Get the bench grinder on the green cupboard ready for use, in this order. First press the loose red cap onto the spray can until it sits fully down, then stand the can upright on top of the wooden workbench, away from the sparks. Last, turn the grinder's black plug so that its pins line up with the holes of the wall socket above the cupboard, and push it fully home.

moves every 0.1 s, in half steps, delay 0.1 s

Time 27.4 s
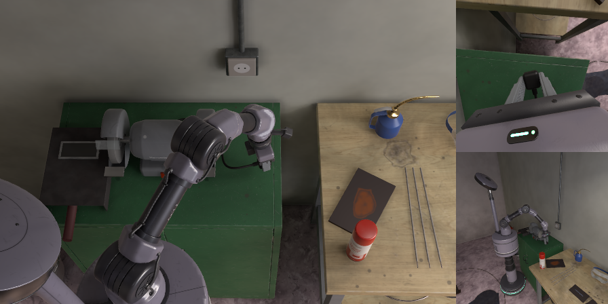C562 R512920469509600504529501404035e472797420

R515480513519484483500
R516476515521480479500
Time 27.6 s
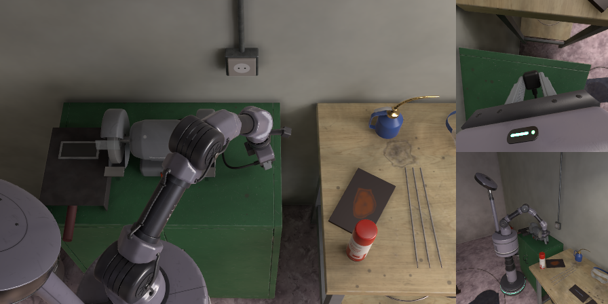C562 R514918470513599510534505406035e471794418

R513474518523480478500
R509474520522480481500
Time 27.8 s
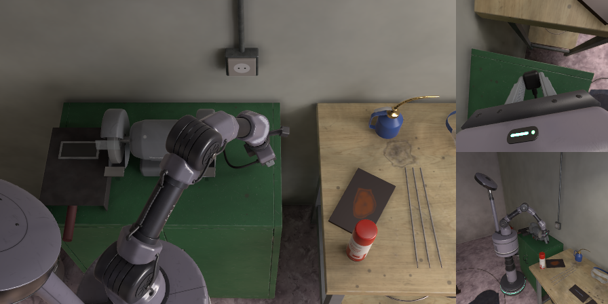C562 R515916472520596519541509409035e470791416

R507474521522480481500
R505472522524480480500
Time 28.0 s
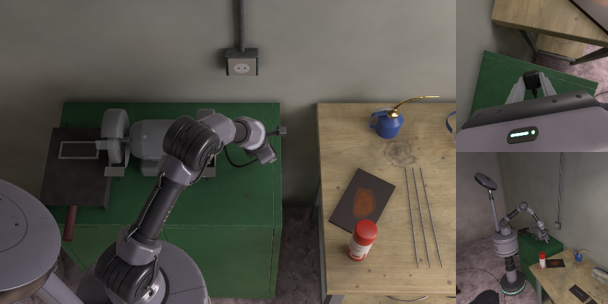C562 R516913474525593528549513414035e469788414

R501472522524482480500
R499472522525482482500
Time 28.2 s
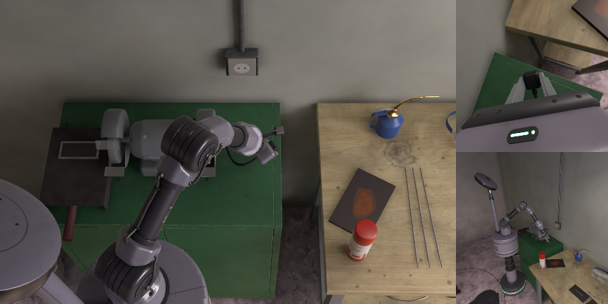C562 R517910477529587539556517419035e469786413

R498472525525480482500
R495472527525480482500
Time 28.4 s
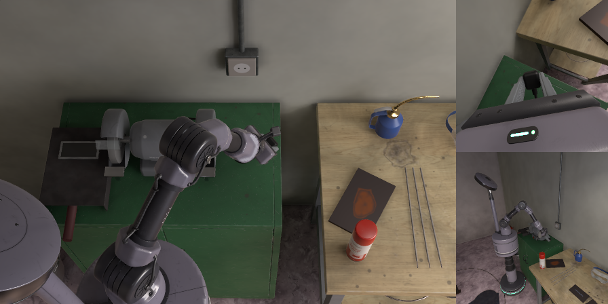C562 R517907479533581548563520425035e468785412

R491472528527480481500
R489470529527480481500
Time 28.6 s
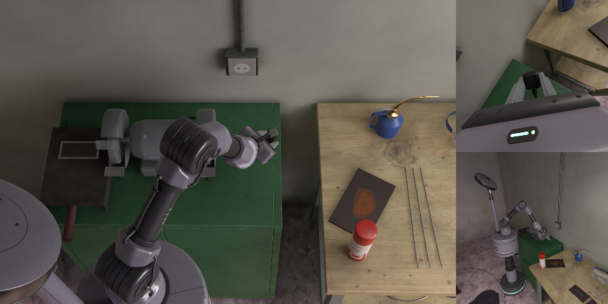C562 R517904482534574558570522432035e469784411

R487470530525480482500
R485472531526480484500
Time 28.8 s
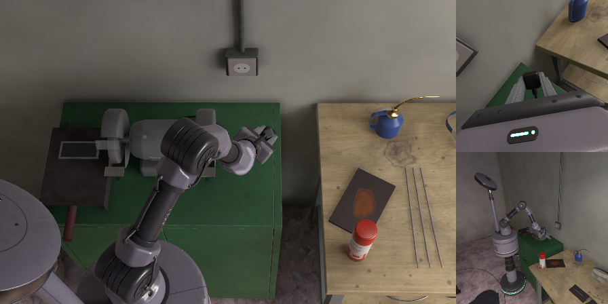C562 R515900485534566567576523439035e469785411

R481472531527480483500
R481472531527480483500
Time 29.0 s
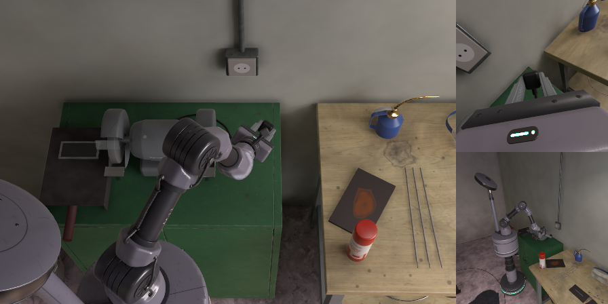C562 R514897489533557575582523447035e470786411

R479470531527480483500
R477472530527480483500
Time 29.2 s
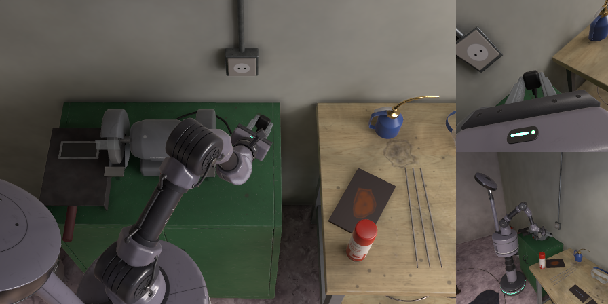C562 R511894492531547583587522456035e472788412

R475472531527480483500
R473474532527480483500
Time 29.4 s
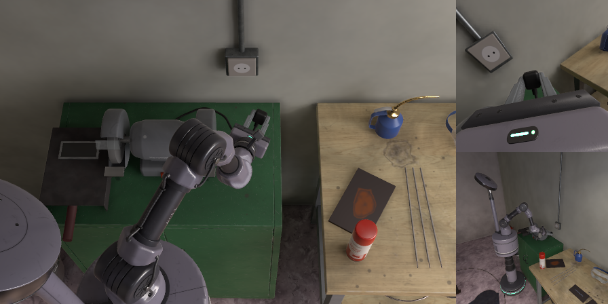C562 R509891495527537589591520464035e473791414

R472474530527480483500
R471474528527480483500
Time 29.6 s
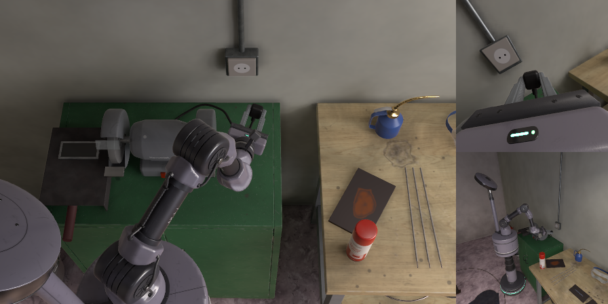C562 R506888499522526594595517473035e475794416

R471474528527480483500
R471476528527482481500
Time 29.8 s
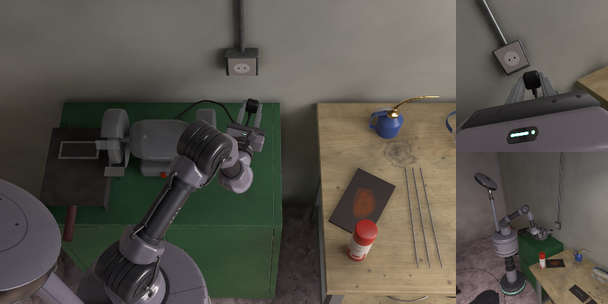C562 R503885502517515597597513481035e476798417

R473480523523484483500
R478484519520486486500
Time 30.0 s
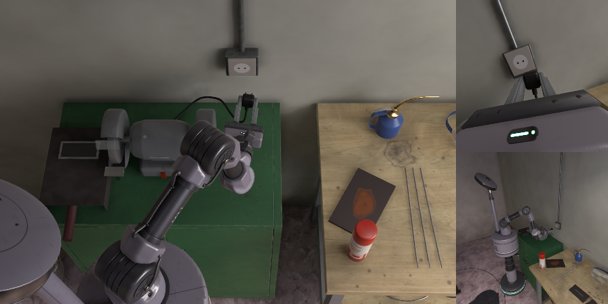C562 R500882505511505599599507489035e478802419

R483488512516490491500
R492494506509494496500
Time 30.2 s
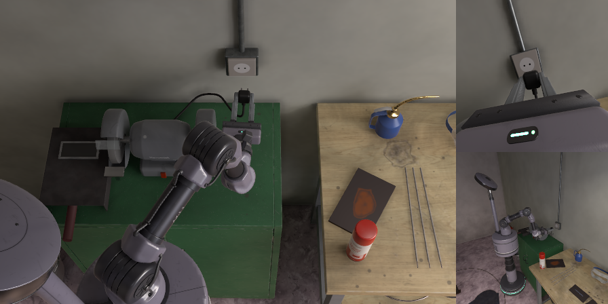C562 R497880507506497600600502494035e478806421

R495498504505496498500
R499498503
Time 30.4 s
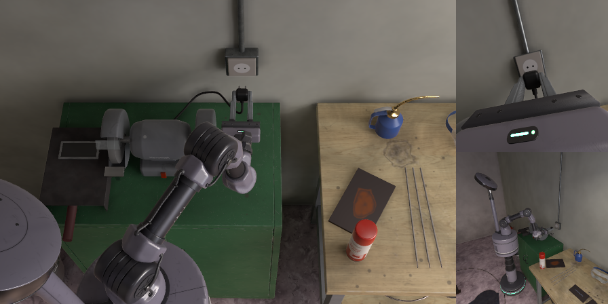C562 R496879508503493600600500497035e479808422

hold
hold
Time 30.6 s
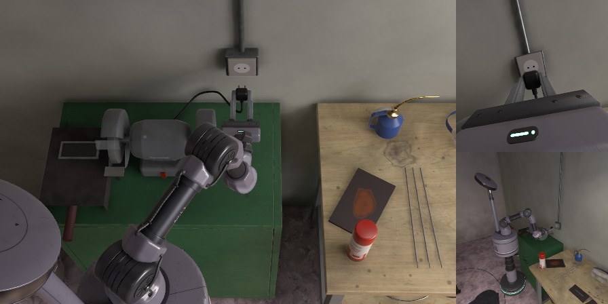C562 R496879508503492600600500497035e479808422

hold
R499496512
R499492522
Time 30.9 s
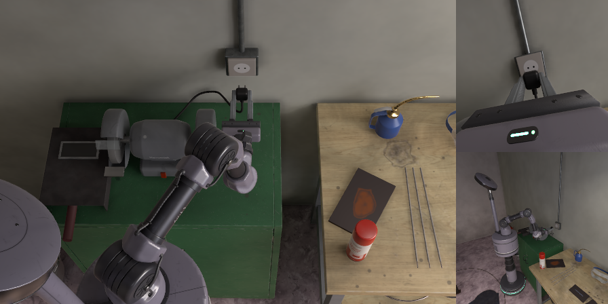C562 R496879508503492600600500497035e479808422

R501488535
R501484541
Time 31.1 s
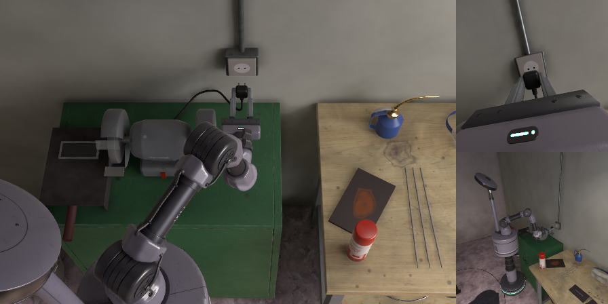C562 R496878511503492600600500497035e478808422

R500486538498500501500
R500492529
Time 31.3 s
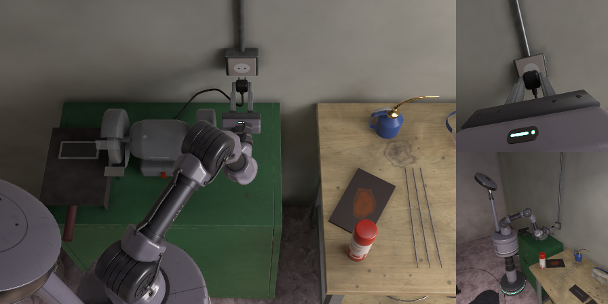C562 R496877515502492600600500498035e477808423

R498496521
R499500518
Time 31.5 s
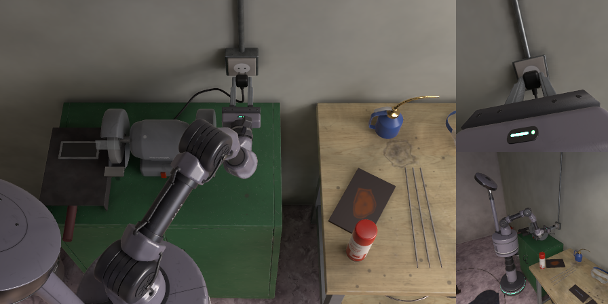C562 R496876518502493600600500498035e475808424

R500500515
R500500513
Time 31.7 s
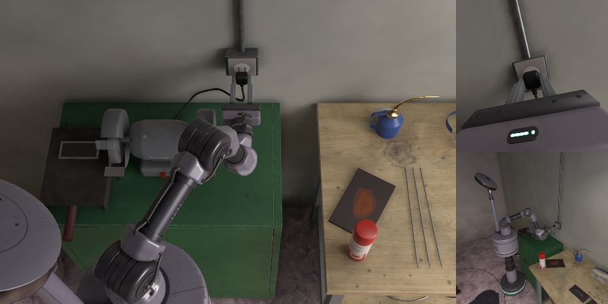C562 R496876520502493600600500497035e475808425

hold
R500502504
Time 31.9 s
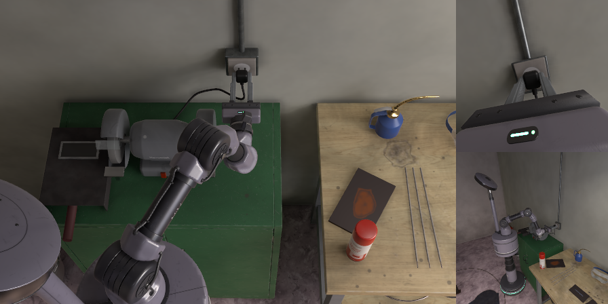C562 R496875522502493600600499498035e474809425

hold
hold
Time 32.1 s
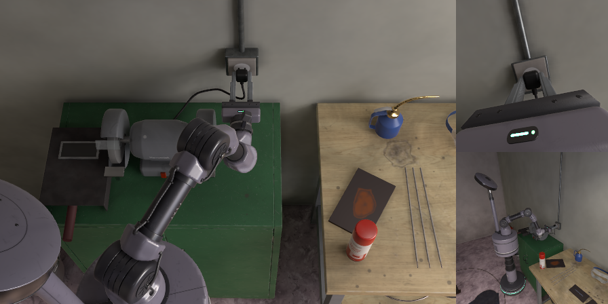C562 R496875522502493600600499497035e474809425

R501502508
R500502515
R500502520
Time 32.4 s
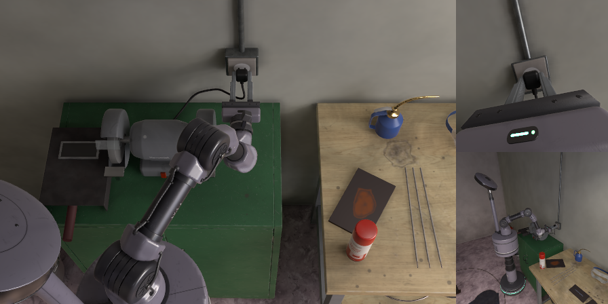C562 R496875522502493600600499498035e474809426

R501502526
R500502529
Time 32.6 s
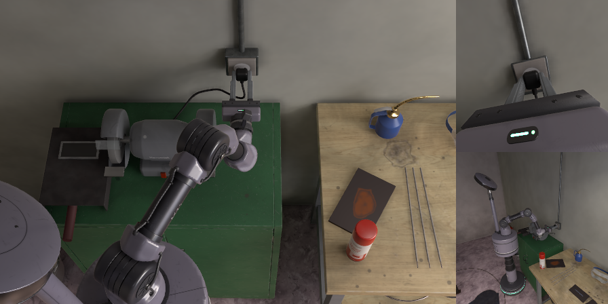C562 R496875523502493600600499498035e474809426

R500502529
R501502535
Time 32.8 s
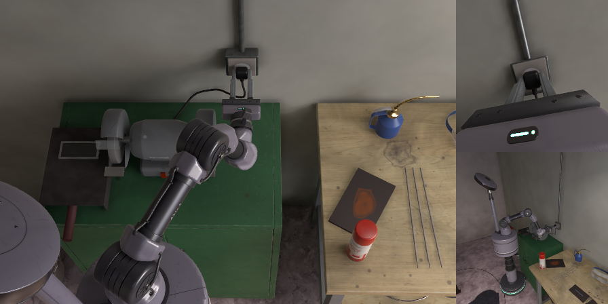C562 R496875524502493600600500498035e474810426

R500500538
R501500535
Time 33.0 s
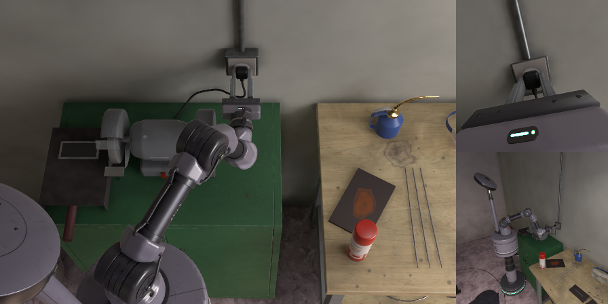C562 R496875525502493600600500498035e474810427

hold
hold
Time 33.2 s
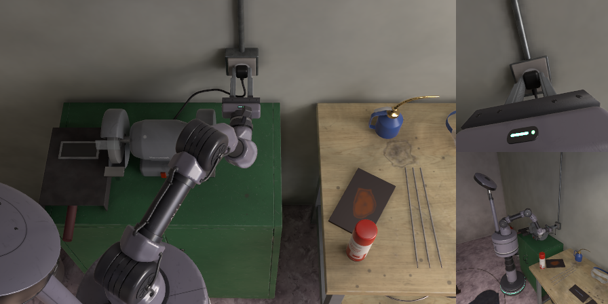C562 R496875526502493600600500498035e473811427

R499500522
R500500513
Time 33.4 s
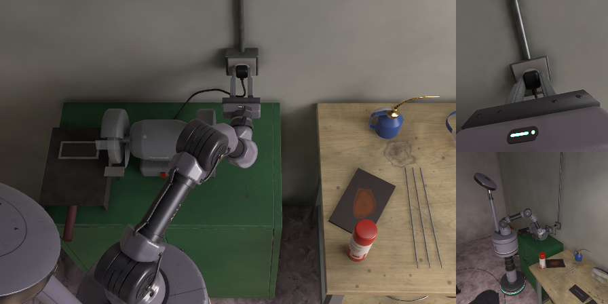C562 R496875526502493600600500498035e474811427

R498500505
R499500498
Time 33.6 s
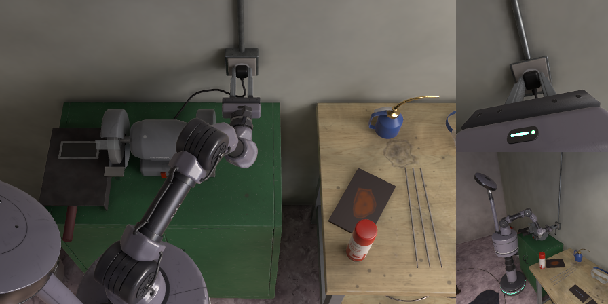C562 R496875526502493600600500498035e474810427

R498500496
hold
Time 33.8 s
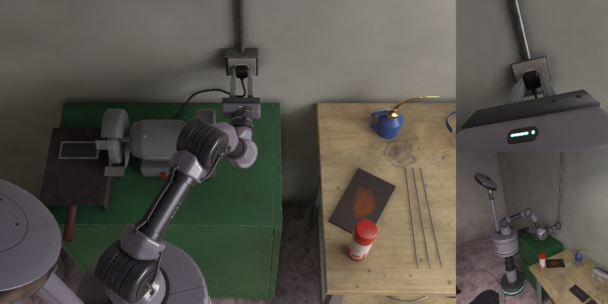C562 R496875526502493600600499498035e474810426

hold
R498502496501500502521
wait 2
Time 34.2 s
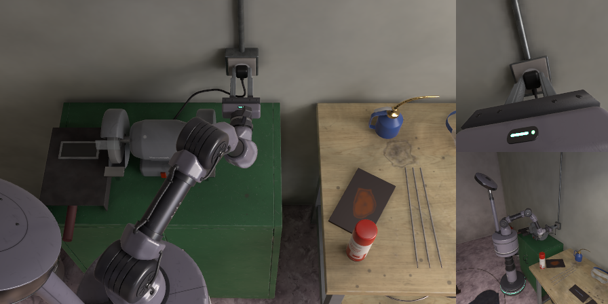C562 R496875526502493600600500498035e474810427

hold
hold
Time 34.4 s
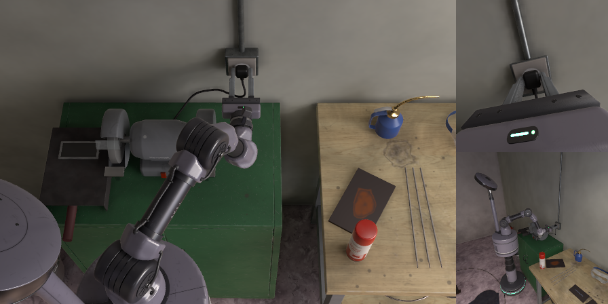C562 R496876525502493600600500498052e474810427

hold
R500498496
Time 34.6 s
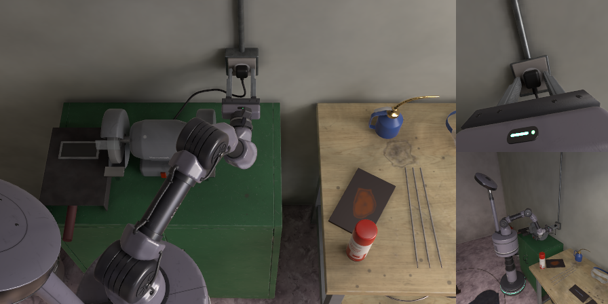C562 R496876525502493600600500498056e474810427

R500498487
R499500470
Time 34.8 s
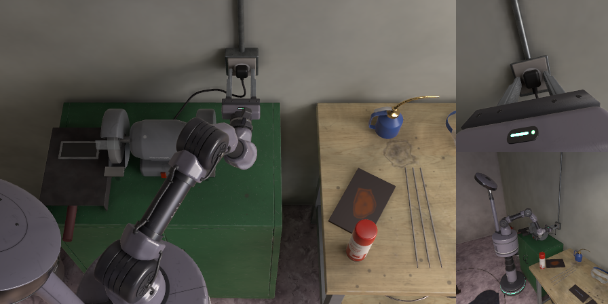C562 R496875524502493600600500498056e474810426

R498502448
R499500435
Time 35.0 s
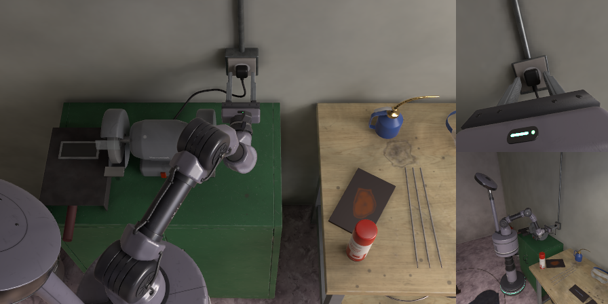C562 R496876520502493600600500498056e474809425

R500498432500500500500
R499500445
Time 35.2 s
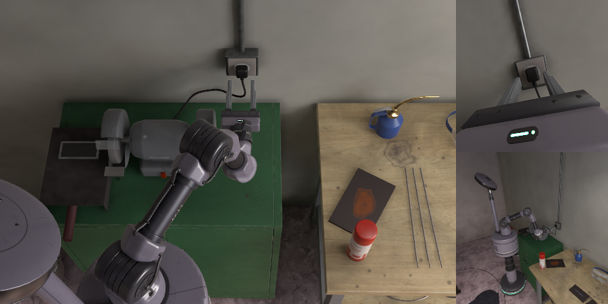C562 R496875513503493600600500497056e476806423

R499500465
R500500480
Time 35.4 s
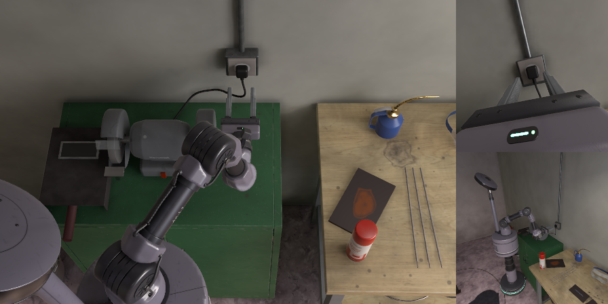C562 R496875507503493600600500497056e478804421

hold
R499500498
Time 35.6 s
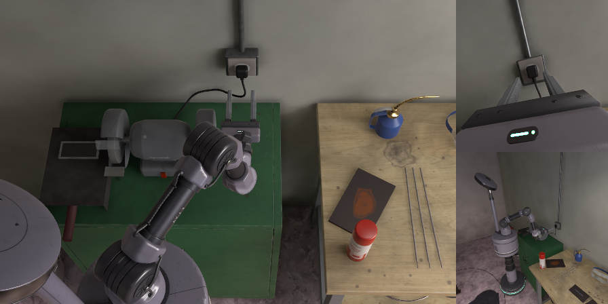C562 R496875505503493600600500497056e479804420

hold
hold
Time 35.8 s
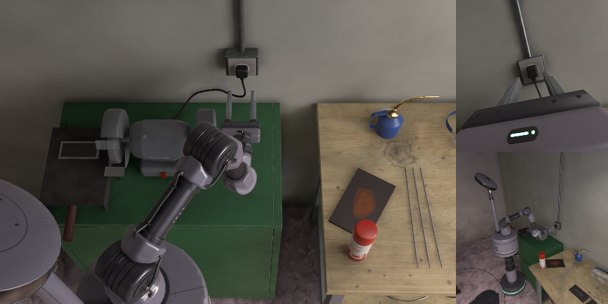C562 R496875505503493600600500497056e479804419

hold
hold
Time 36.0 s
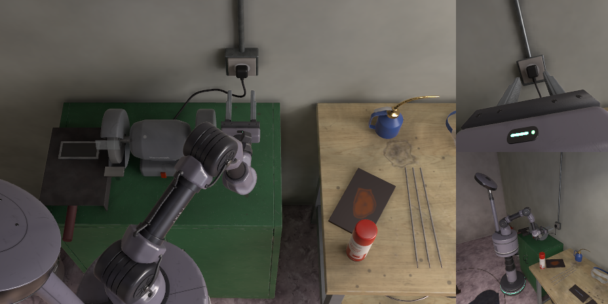C562 R496875505503493600600500497056e479804419

R500500500
hold
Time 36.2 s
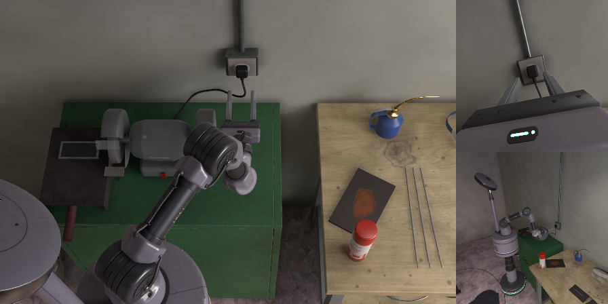C562 R496875505503493600600500497056e479804419

hold
hold
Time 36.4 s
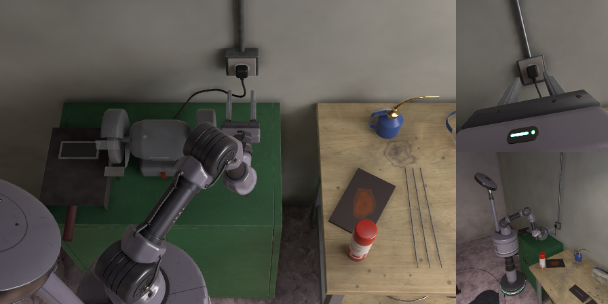C562 R496875505503493600600500497056e479804419

done
